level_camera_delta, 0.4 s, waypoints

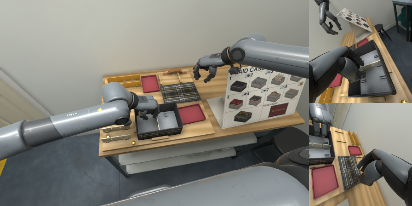R 214 474 468, 0 100 1, -81 -1 59, 20, tips 17 28 123, 25 65 125, 6 65 125, -13 40 67. L -20 564 325, 4 100 2, -90 5 -43, 18, tips 17 -30 124, 25 -64 125, 6 -64 125, -13 -40 67. Base. Head -13 55. Camera 682, 0 82 57, 100 0 0

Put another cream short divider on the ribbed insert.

R500500500500500500501t500500500i500500500m500501500r500500500 L434485489498444502501t500500500i500500500m500500500r500500499 B500500500 E500500
